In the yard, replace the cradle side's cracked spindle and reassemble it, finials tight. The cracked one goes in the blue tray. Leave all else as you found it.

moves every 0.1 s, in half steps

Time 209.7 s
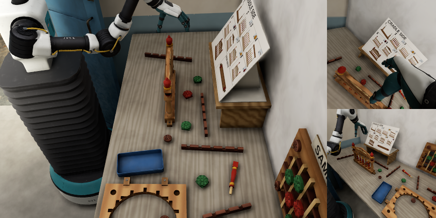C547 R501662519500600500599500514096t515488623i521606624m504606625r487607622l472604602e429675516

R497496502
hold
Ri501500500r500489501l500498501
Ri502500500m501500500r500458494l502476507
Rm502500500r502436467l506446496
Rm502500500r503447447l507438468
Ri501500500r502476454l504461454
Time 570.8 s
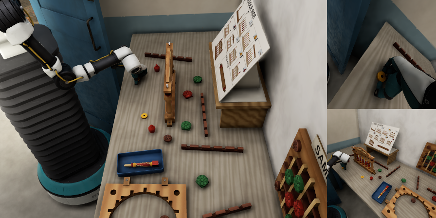C547 R450758547500600501511499599018t517523607i517568607m506543574r490540566l478539560e377700494

Rt500500499i500499500
Rt500503499i500498499m500500499r500500498l501500498
Ri500498499m500500497r500500497
R496500498t500504500l501500497
R496488498i500496500m500500497r500500497
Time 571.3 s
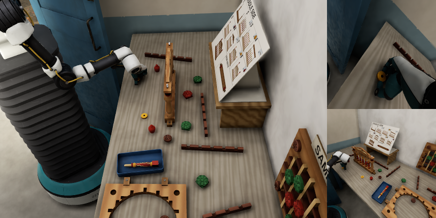C547 R450758547500600500511500599016t517524606i517567607m506543571r490540563l479539557e377700494

R499470498m501500497r500500497l500500498
R506446501500506500500m501500497l500500498
R511428501500512500500t500501499i500497499m500500497r500501498l500500498
R522412503500522500500l500501499
R535400503500530500500
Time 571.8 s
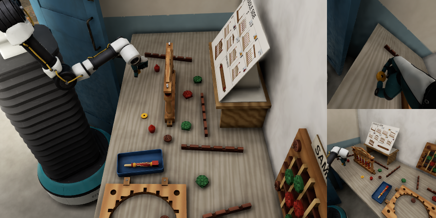C547 R454741547500600500522500597016t517525606i517567608m506543567r490541560l479540554e378700493

R545394503500534500500
R550396502500534500500
R555398502500532500500
R561402503500530500500m500500501
R565406502497528500500
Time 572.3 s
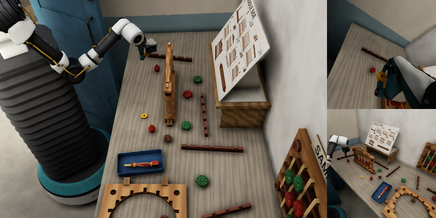C547 R468716547500600501549500587016t517525606i517567608m506543567r490541560l479540555e388696498

R570408501497528500500
R574414503500528500500
R579418504502530499500
R578434505500528500500
R575450508499526498500
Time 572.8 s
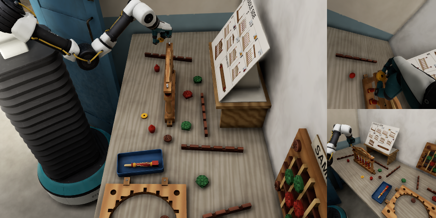C547 R489697548499600500570500572016t517525606i517567608m506543568r490541560l479540555e405683506

R560476509499520498500
R542498508499514498500i501496498
R522516506t500502499m500501499
R505522503500502497500i501495498m500501498r500501499l500500499
R497514502t500501500i501497499
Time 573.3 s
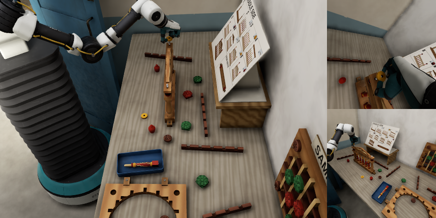C547 R497698549499600500576501565016t517525606i517567607m506544567r490541560l479540554e410677510

R496504501i500497499m501500500
Rr500500501l501500500
Rm500499502l501500501
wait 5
R496496501
hold
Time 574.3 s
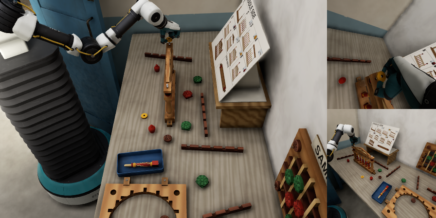C547 R497699549500600500576500565016t517525607i517567607m506543568r490542560l479540555e409678509

R496496501
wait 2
R497498500
R497502500502500499500
R497504500
R497506500502500499500
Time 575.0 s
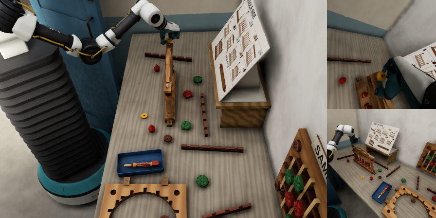C547 R497700549500600501576499565016t517525607i517567607m506543568r490542560l479540555e409679509

R498504501
R497504502
R497504502
R496506501
R497506500
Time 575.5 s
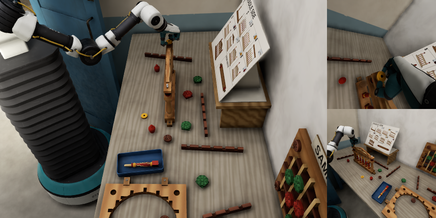C547 R497702549501600501576499565016t517525607i517567607m506543568r490542560l479540555e408679509

R497508500
R497510500
R496508501
R496508501
R496508501
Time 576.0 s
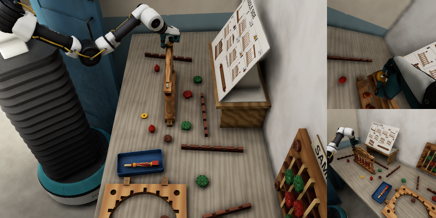C547 R497706549501600501576499565016t517525607i517567607m506543568r490542560l479540555e407680508

R496506501
hold
R497496500
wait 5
Rt499501499i500498499
Rt499500500i500499500
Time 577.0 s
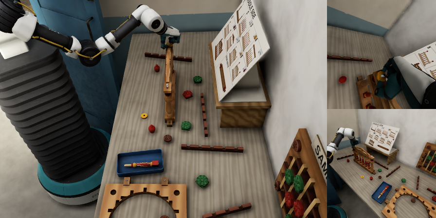C547 R497706549500600501576499565016t517525607i517568608m506543568r490542560l479540555e407680508

Rt500498500i500502500
Rt500496500i500504500
Rt500494501i499507500m500500501r500500501
Rt500494500i499508500m500500503r500500502l500500502
R497496502t498496500m500500505l500499504
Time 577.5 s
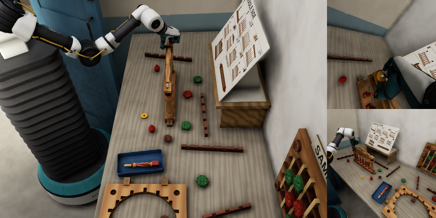C547 R497706549501600501576499565026t516519607i516576608m506543570r490542562l479540556e407680508

Ri500502500r500500502l500499504
R497492502t500499500m500500503r500500502
R497476500t501499500
R493460498t501500500m500500501r500500502l500500501
R485452491500504500500
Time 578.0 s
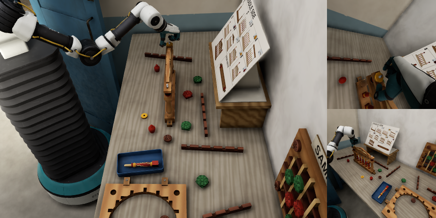C547 R496701549501600501576499565028t516517607i516576608m506543574r490541564l479539559e408680508

R472458484500508500500r500499501
R451466467500516500500r500499501
R433476451498520501500
R421492432498524501500
R424510422498524501500
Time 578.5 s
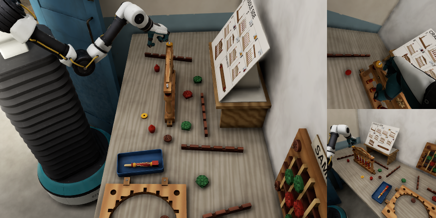C547 R482696537501600501585498552027t516517607i516576608m506543574r490540566l479539560e400688501

R430530417498522501500
R439546416500520503500
R449560418500518503500
R457568419498514501500
R464572422500512500500
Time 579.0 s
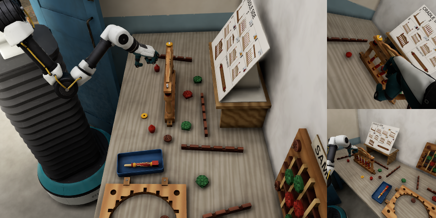C547 R469710515500600500593499538027t516517607i516576608m506543574r490540566l479539560e384697476

R470574422500512500500
R475574423500510500500
R480576422500508500500
R484578421498508501500
R487580421498508501500
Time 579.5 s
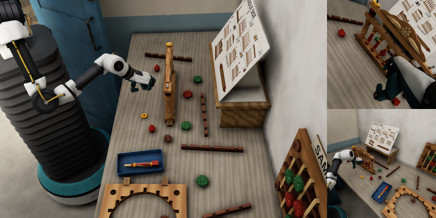C547 R464731494500600500596500529027t516517607i516576608m506543574r490540566l479539560e372692448

R489578425500506500500
R492578428500506500500
R495568438
R498554456499502498500
R499542476499502498500
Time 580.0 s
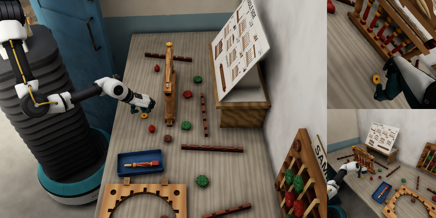C547 R463749478500600500597500526027t516517607i516576608m506543574r490540566l479539560e367687438

R499528496
R500514503
hold
hold
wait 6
R502498503
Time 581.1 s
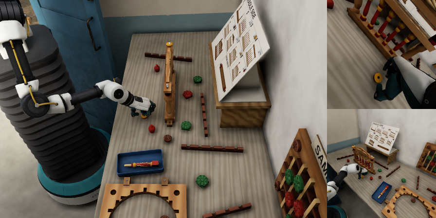C547 R462752478500600500597500526027t516517607i516576608m506543574r490540566l479539560e366688440

hold
hold
hold
R501512502
R504526502
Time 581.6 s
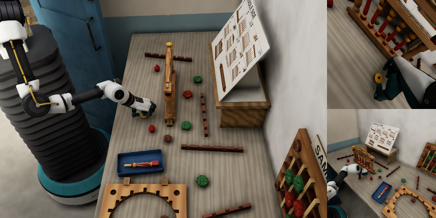C547 R463754478500600500597500526027t516517607i516576608m506543574r490540566l479539560e367689441

R504530502
R502524503
R500514503
hold
hold
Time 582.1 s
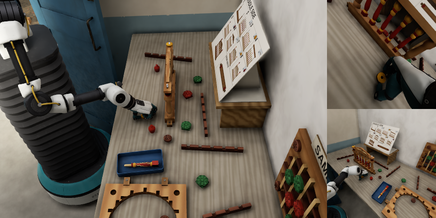C547 R464758478501600500597499526027t516518607i516576607m506543574r490540566l479539560e367691445

hold
Rt501505500i500495501
hold
hold
Ri501495500
Ri500495500
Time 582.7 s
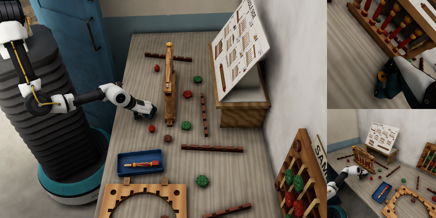C547 R464758478501600500597499526019t517522606i517570607m506543574r490540566l479539560e367691445

Rt500498500i501495500
Rt500496500i501496500
R497502500t500499500i500500501
Rt500503500i500499500m500500499r500500499l500500499
Rt500505499i500498499m500500497r500500497l501500497
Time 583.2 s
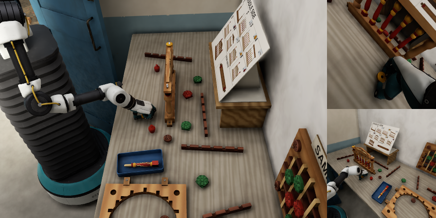C547 R464758478500600500597500526018t517522606i518567607m506543573r490540565l478539559e366691445

R497494500
R498480501t500503499i500496499m500500497r500500497
R500458503500502500500m500500497r500500497l500500498
R498440504500506500500t500501500i500497500m500500497l500500498
R499422508500512500500m500500497r499501498
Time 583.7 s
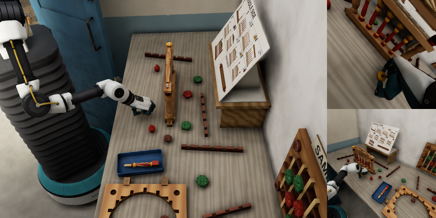C547 R463751478500600500597500524016t517525606i517567607m506543569r491540561l479539555e367689441

R497408512500520500500l500501499
R501396514500526500500
R507392512498528501500
R515388509498526501500
R522390503500524500500i501496498m500501500l500500499
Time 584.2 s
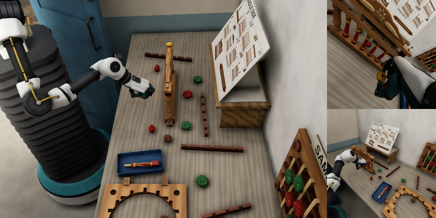C547 R465723480501600500600499501016t517525606i517567608m506543567r490541560l479540555e373681433

R535394496500520500500t500502499m500501499r500501499
R545400490500516503500t500503499i501494498m500501498r500501498l500501498
R557406486500510503500t500502500i501496499m500500499
R566418481i500497500r500500501l501500500
R576434476i500497499m500500502l501499501
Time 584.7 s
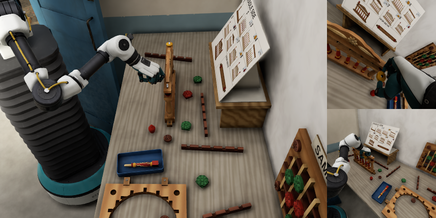C547 R477701477499600500600501491016t517525607i518567608m506544566r490542558l478541553e390666429

R578454477499496498500i500496499l501499502
R571474480499492498500m500500502
R555494485499492498500
R533508490499494498500
R513516497i501495498m500500499
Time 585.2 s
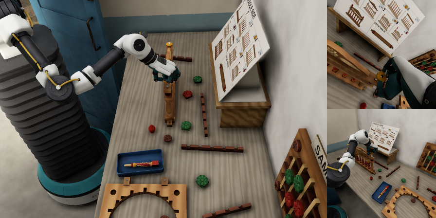C547 R494697472499600500600501496016t517525607i517567608m506544568r490542560l479540555e399669438

R500516500r500500499l500500499
Rt499501499i501496498
Rr500499500l500501500
Rm500500501l500500501
Rr500500501
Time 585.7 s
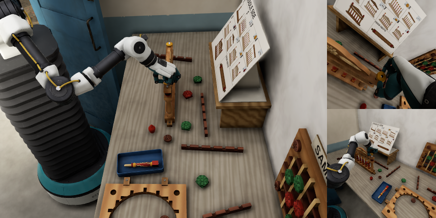C547 R493699472500600500600500496016t516525607i518567608m506544567r490541560l478541554e398671439

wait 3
R498498501
R498500501499500498500
R498502501498500497500
R500502503
R500502503498500497500
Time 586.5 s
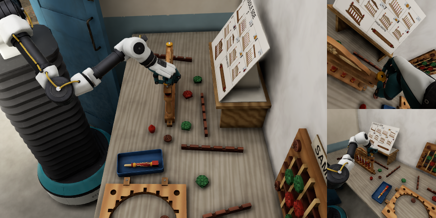C547 R494700472501600499600499496016t516525607i518567608m506544568r490541561l478540555e397671439

R498500501499500496500
R498502501498500497500
R500502500
R498504501499500498500
R498504501
